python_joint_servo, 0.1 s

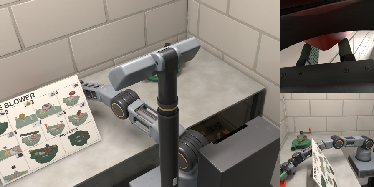R joints -15 74 36 93 38 75, 782 319 56, 57 79 -24, -81 58 0, 38. Torso joints 424. Base. Camera -547 501 1015, 69 -37 -62, -52 -85 -7
arm.servo_j([-0.270, 1.284, 0.636, 1.630, 0.656, 1.310])
arm.gripper.move(0.038)
torso.move(0.424)
base.move(0.000, 0.000, 0.000)

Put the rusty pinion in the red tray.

arm.gripper.move(0.053)
